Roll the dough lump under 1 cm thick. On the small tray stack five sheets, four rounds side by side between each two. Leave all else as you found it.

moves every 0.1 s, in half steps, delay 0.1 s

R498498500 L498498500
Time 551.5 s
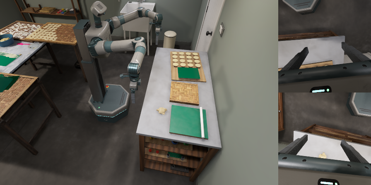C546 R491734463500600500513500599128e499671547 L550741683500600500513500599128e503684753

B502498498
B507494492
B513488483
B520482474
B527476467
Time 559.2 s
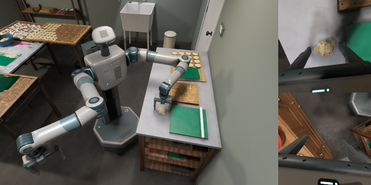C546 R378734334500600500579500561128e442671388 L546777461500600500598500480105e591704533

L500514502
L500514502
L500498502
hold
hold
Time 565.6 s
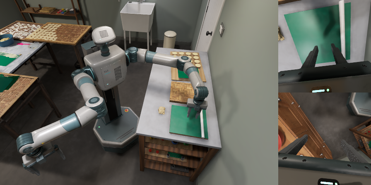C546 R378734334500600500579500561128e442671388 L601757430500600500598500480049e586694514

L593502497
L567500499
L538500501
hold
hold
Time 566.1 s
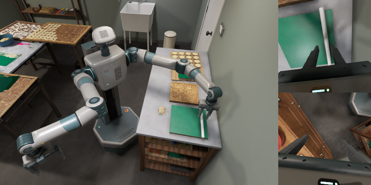C546 R378734333500600500579500561128e442671388 L619757429499600500598501480044e583694506

hold
L498498502
hold
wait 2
Le495496491
hold
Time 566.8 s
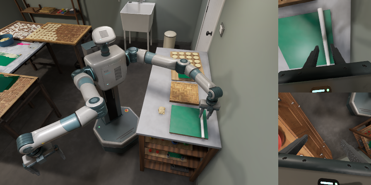C546 R378734334500600500579500561128e442671388 L620757429500600500598500480044e583694506

hold
hold
hold
hold
L498512502
L498528500
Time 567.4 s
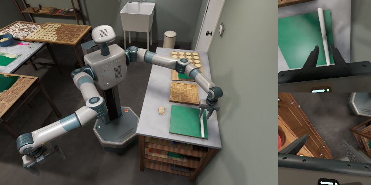C546 R378734334500600500579500561128e443670388 L620758429500600500598500480044e583694506

L498552500
L500566498
L500566500
L500554502
L498532502
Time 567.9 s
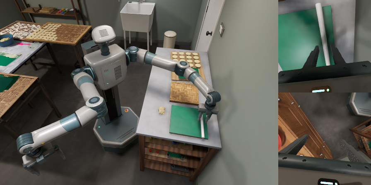C546 R378734333500600500579500561128e443670388 L620770428499600500598501480044e582700505

L498516502
hold
hold
hold
L498496502500500500460
L498496502500500500460
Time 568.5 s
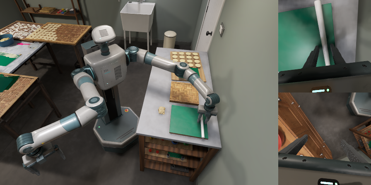C546 R378734334500600500579500561128e443670388 L620772428500600500598500480044e582702505

L498496502500500500460
L497498504500500500481
hold
hold
hold
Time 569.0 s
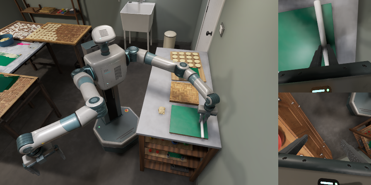C546 R378734334500600500579500561128e443670388 L620772428499600500598501480019e582702505

hold
L498482502
L498464502
L492436503
L485420504500496500500e502458500
L477430505500480500500
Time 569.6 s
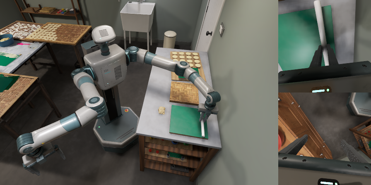C546 R378734334500600500579500561128e443670388 L619764428500600500598500480019e583698506

L471450504500460500500
L465476505500446500500
L461488505500440500500
L457496506500440500500
L454498508500440500500
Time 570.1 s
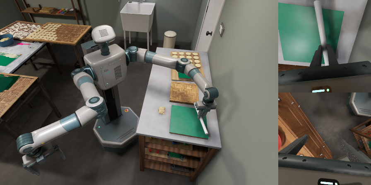C546 R378734334500600500579500561128e443670388 L613758429500600500599500511019e584695509

Re500502500 L453498507500438500500e505502511
L453498506500438502500e503500508
L453498506500438502500
L453498506500438502500
L453498507500438500500
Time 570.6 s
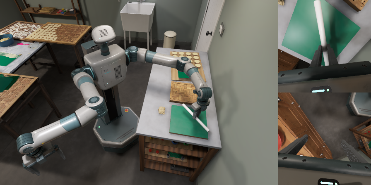C546 R378734334500600500579500561128e443670388 L603758430500600500583500556019e586695514

L453498506500438500500
L453498506500438500500
L453498506500438502500e502502502
L455498506500440502500e500500502
L459500506500444502500
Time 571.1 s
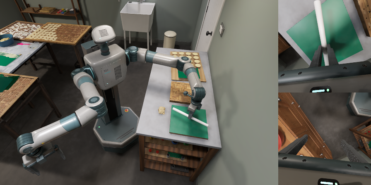C546 R378734334500600500579500561128e443670388 L594758431500600500550500586019e587695516

L467506505500458500500
L477512505500472500500
L488510502
hold
hold
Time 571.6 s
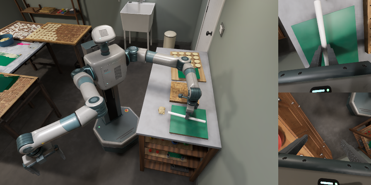C546 R378734334500600500579500561128e443670388 L589760431500600500532500595019e587696517

hold
L506500503500508500500
L514500502500520500500
L526502500500536500500
L536504499500550500500
L545504498500560500500
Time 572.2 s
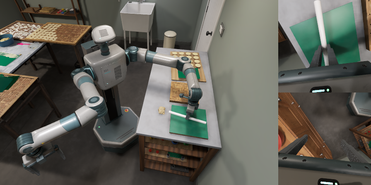C546 R378734334500600500579500561128e443670388 L591760431500600500541500591019e587697516

L547504498498564500500
L549504497498566498500
L549506499498568498500e495498481
L549506499500568498500
L549504499500568498500
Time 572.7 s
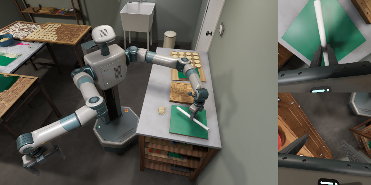C546 R378734334500600500579500561128e443670388 L602762430500600500580500560019e586697514

L547504496500566498500
L547504496500566500500
L547504496500566500500
L547506498500568500500
L543508498498566498500
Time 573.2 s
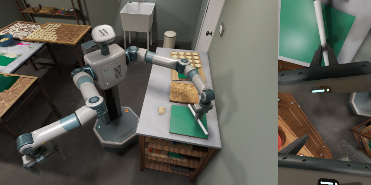C546 R378734334500600500579500561128e443670388 L612764429499600500599501517019e584698509

L538512499498562498500
L531520498498546498500
L522530501500530498500
L514536502
L506536503
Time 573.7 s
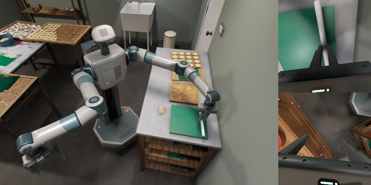C546 R378734334500600500579500561128e443670388 L619768428500600500598500481019e583700506

L502524502
L498510502500500500517
hold
hold
hold
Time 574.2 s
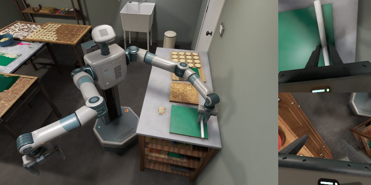C546 R378734334500600500579500561128e443670388 L620772428500600500598500480036e582702505

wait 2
L500484502
L497466504e497482494
L491438507e502468500
L478422511500500500513e508458515
L444434524
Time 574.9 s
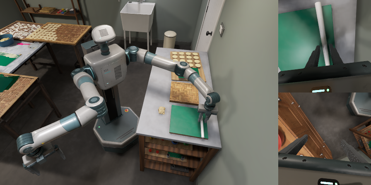C546 R378734333500600500579500561128e443670388 L620766428500600500598500480036e583697507

L412456538500500500513
L388480549
L379490554500500502510
L375498555e521504566
L373500555500500502511
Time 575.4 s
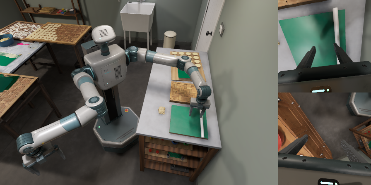C546 R378734334500600500579500561128e443670388 L601759436501600500598499480069e589696523

L371500555
L371500555502500502511
L373500555
L373498555501500504510e505502523
L373498553e502500512
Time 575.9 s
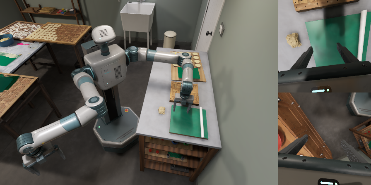C546 R378734334500600500579500561128e443670388 L575759447501600500598499480101e591696532

L373498553500500502510e501498506
L375500553
L382500550502500502504
L405500541
L431500529
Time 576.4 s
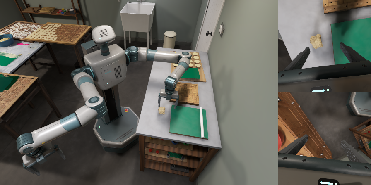C546 R378734334500600500579500561128e443670388 L550759458501600499598499480115e591696532

L461498517
hold
hold
hold
L498500502
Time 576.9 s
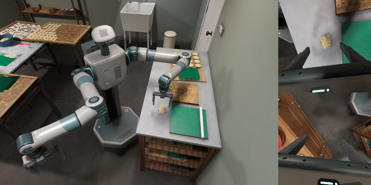C546 R378734334500600500579500561128e443670388 L544759461500600500598500480115e591696531

hold
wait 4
L502512502498500500484
L504526501498500500467
L506546503
L506558503
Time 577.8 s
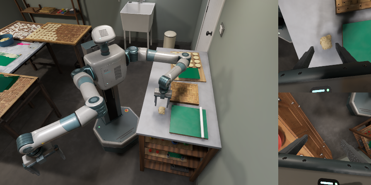C546 R378734334500600500579500561128e443670388 L544763461500600500598500480082e591698532

L506566503
L502566502
L500556502
L500544502
L500528502
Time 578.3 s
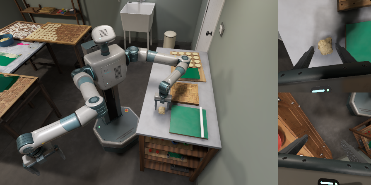C546 R378734334500600500579500561128e443670388 L545776461500600500598500480082e591706533

hold
hold
L498498500500500500476
hold
hold
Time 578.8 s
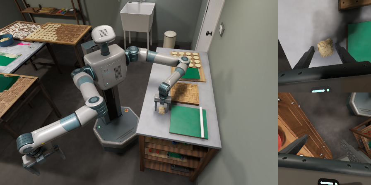C546 R378734334500600500579500561128e443670388 L545778461500600500598500480058e591707532

L500498502
L500498502500500500486
hold
L500498502500500500490
hold
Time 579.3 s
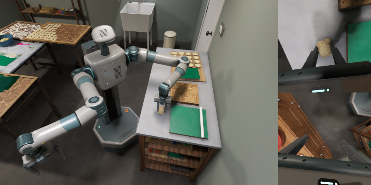C546 R378734334500600500579500561128e443670388 L545778461500600500598500480038e591707533

L500498502500500500496
hold
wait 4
L498490502
L498478502
L498460502e501472494
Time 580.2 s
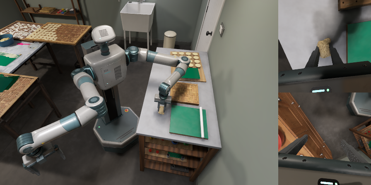C546 R378734334500600500579500561128e443670388 L545777461500600500598500480035e591706532

L498454502
L500466502
hold
hold
hold
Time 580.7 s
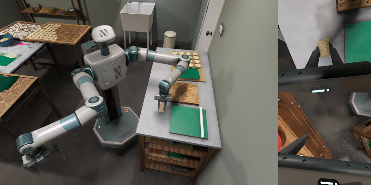C546 R378734334500600500579500561128e443670388 L545771461500600500598500480035e591702532

L502484500500500500495
L511470495
L533468478500500500490
L560476462
L580488447500500500506
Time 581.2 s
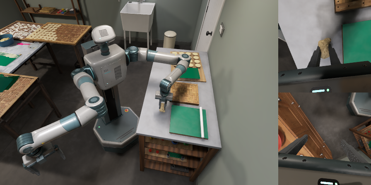C546 R378734334500600500579500561128e443670388 L547768460500600500598500480026e591700532

L591494442
L593498440
L591498442
L591498442e493496467
L593498440e491494462
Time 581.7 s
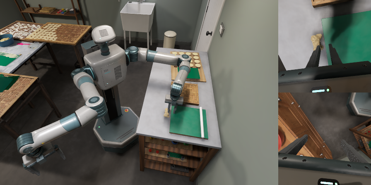C546 R378734334500600500579500561128e443670388 L567766446499600500598501480032e590700527

L593498440e488496454
L591502440e485498445
L582510447
L569520457
L544530472
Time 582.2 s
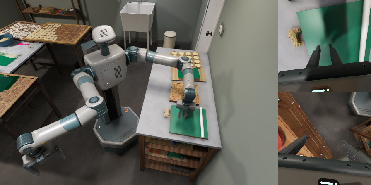C546 R378734334500600500579500561128e443670388 L584767435498600501598502480032e588699520

L522536485
L507528495
L502514500498498498534
hold
hold
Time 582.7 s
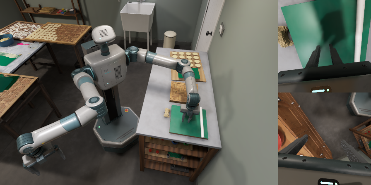C546 R378734334500600500579500561128e443670388 L590773431499600500598501480063e587702517

hold
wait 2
L498482502
L495462503500498500503
L489442509500490500500
L478434515500478500505
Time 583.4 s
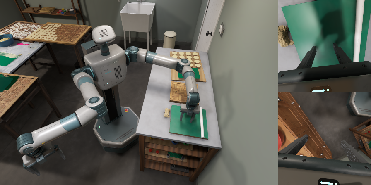C546 R378734334500600500579500561128e443670388 L590771431500600500598500481069e587701517

L462448525500458500500
L449466533500440500506e507486521
L440486538500428500500e507492521
L438494542500424500505e507498523
L436498541502422502500e505502519
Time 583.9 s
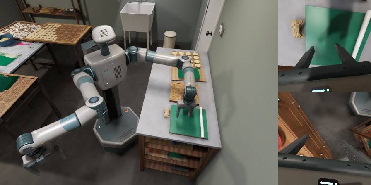C546 R378734334500600500579500561128e443670388 L582761436500600499599500512080e589697521

L435498543502422502506e505500519
L433498543500422502500
L433498543500422500506
L434496541500420502500
L434496541500420502505
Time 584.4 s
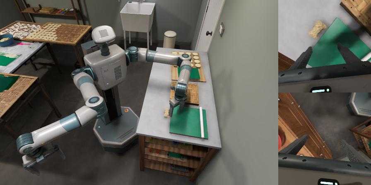C546 R378734334500600500579500561128e442670388 L568761445501600500574500567097e590697528

L436498541500422502500
L440498540500426502500
L449498533502440502500
L462498525502456500500
L478498515502474500500
